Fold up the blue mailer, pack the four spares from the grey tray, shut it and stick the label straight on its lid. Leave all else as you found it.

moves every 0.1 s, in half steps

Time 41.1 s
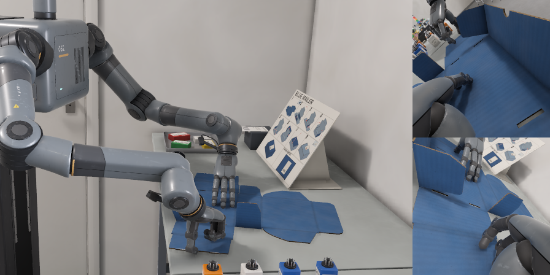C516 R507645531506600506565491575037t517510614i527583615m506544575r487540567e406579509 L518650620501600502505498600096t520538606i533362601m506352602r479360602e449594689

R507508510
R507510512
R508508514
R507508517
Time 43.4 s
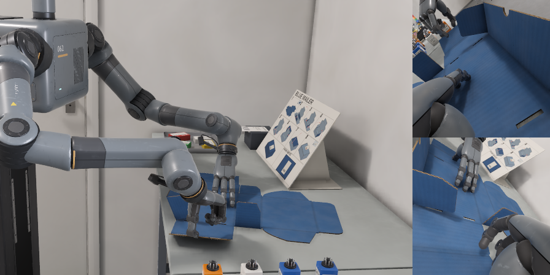C516 R508637536506600504565493576038t517509613i527583615m506544575r487540567e405577507 L518650621501600503505497600096t519538606i533358595m506350600r478356597e449594689

R513482548
R512488550t506510497
R511490549
R512492546t502504501
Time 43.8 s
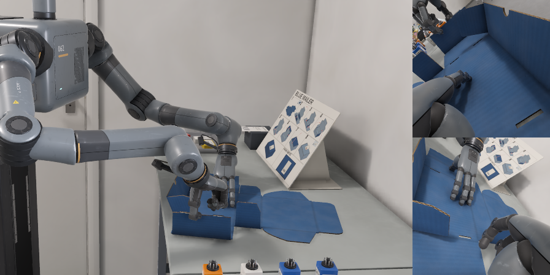C516 R509630544505600505564492576030t523517608i527583615m506544575r487540567e407576507 L518650621501600503505497600096t519538606i533360598m506350600r478357599e449594689

R512490543t500501502 L494538502
R511492542t499498502 L494538502i500503502m500505505r500502502
R509498543t498497502 Li499505504m500509508r500504504
R509506543t497497502 Li499506506m500511511r501505505
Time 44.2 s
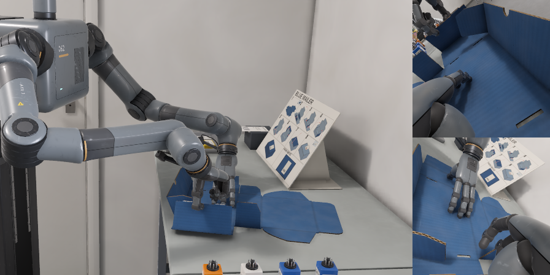C516 R510628555506600506565492576031t522516611i527583615m506544575r487540567e409578509 L518650621501600503505497600096t519538606i533361599m506350600r478358599e449594689

R509510533t497497502 L494538502i499507507m500511510r501506506
R507508517t497497502 Li499507507r501506506
Rt498497502 Lm500511510
hold
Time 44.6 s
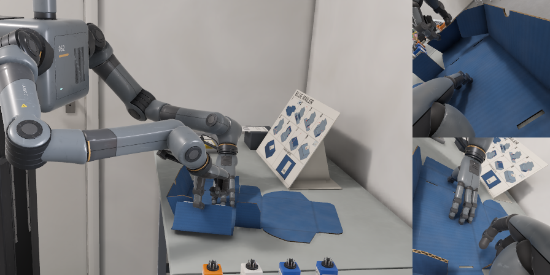C516 R510629559506600506565492576036t517511614i527583615m506544575r487540567e410579510 L518650620501600502505498600096t520538606i533362601m506351601r479360601e449594689

Rt500499501 L494540505
R508506501
hold
R507504500
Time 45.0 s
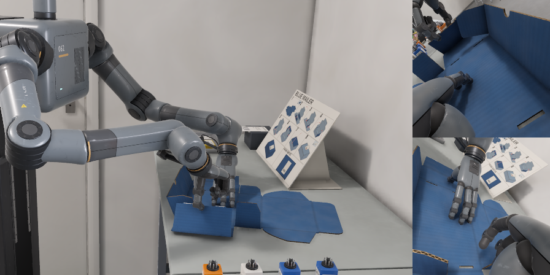C516 R510629559506600506565492575038t516508615i527583615m506544575r487540567e410579510 L518650620501600502505498600096t520538606i533363601m506352602r479360601e449594689

Rt501502499
R502508489504488499500t501501500i500495494
R495516476512470496500
R492520466517458493500i500495495
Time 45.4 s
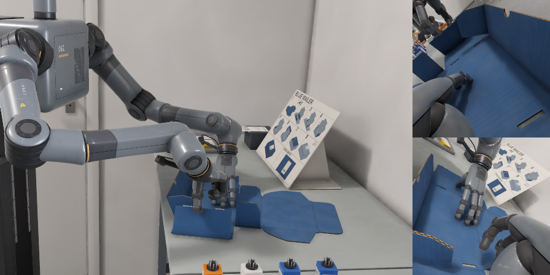C516 R509630557507599513553486584035t517509614i527578610m506544575r487540567e410578510 L518650620501600502505498600096t520538606i533363601m506352602r479360601e449594689

R490520463518456491500i500496499
R489518466518456494500i499495500
R491520467518454494500i499495500
R495516476514464495500i499495500
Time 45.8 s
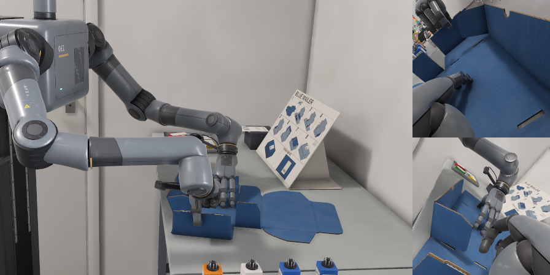C516 R505633550507596529521470593033t517509615i526572609m506544575r487540567e414579512 L518650620501600502505498600096t520538606i533363601m506352602r479360601e449594689

R502508489506484498500i499495500
Ri500495500
Ri500495500
R506506498i500495500 L494540505
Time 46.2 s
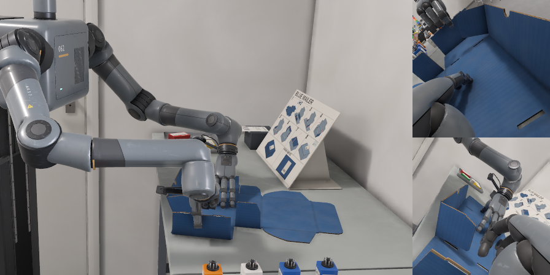C516 R505633550506595530517469594029t517509615i526566609m506544575r487540567e416579513 L518650620501600502505498600096t520538606i533363601m506352602r479360601e449594689

Ri500495500
Ri500495500
Ri500495500
Ri500495500
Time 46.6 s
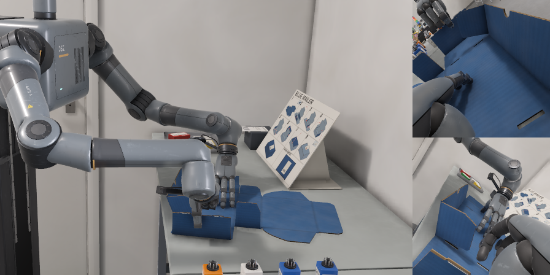C516 R505633549506595530518469594026t517509615i525559609m506544575r487540567e416579513 L518650620501600502505498600096t520538606i533363601m506352602r479360601e449594689

Ri500495500
Ri500495500
Ri500495500
hold
